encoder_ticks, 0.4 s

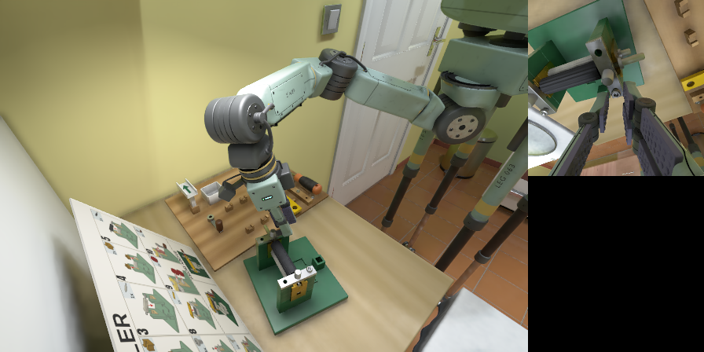R joints 23 109 -96 68 -54 102 59, 758 139 137, -31 8 -95, -22 -97 0, 16. Torso joints 587. Base. Camera 895 455 532, -22 -75 -62, -96 29 -1
2314,3293,960,2817,1436,3214,2714,16,587,0,0,2048

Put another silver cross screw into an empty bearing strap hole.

2302,3321,976,2780,1453,3255,2710,16,587,0,0,2048
